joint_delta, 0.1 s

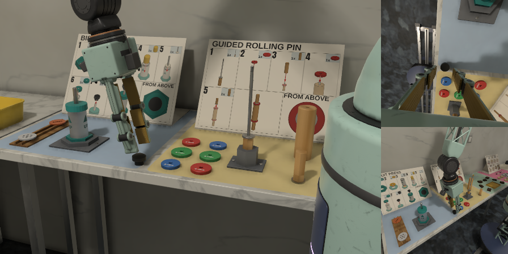R joints 25 50 114 -12 30 167, 578 -298 69, -25 0 -97, -2 -100 0, 56. Torso joints 228. Base. Camera 157 519 419, 30 -89 -33, -95 -32 0

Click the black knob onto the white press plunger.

R500503497501503500500 B500500500
